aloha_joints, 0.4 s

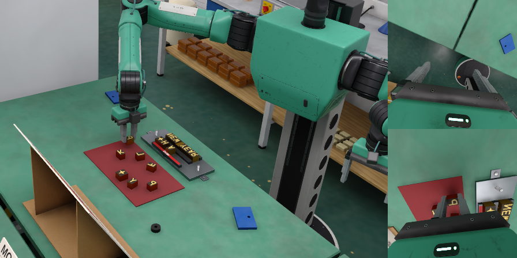R joints 99 64 -116 110 -92 71 148, 524 -365 42, 0 0 -100, -97 23 0, 27. L joints 113 78 -100 116 -80 99 -141, 468 423 234, 0 0 -100, 0 -100 0, 110. Torso joints 588. Base. Camera 1671 721 1055, -70 -50 -52, -62 78 9
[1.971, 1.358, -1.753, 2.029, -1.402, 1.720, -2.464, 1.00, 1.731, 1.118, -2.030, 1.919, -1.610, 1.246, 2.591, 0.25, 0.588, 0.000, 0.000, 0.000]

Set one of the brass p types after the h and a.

[1.973, 1.357, -1.751, 2.028, -1.400, 1.723, -2.464, 1.00, 1.773, 1.098, -1.998, 1.989, -1.585, 1.304, 2.050, 0.00, 0.585, 0.000, 0.000, 0.000]
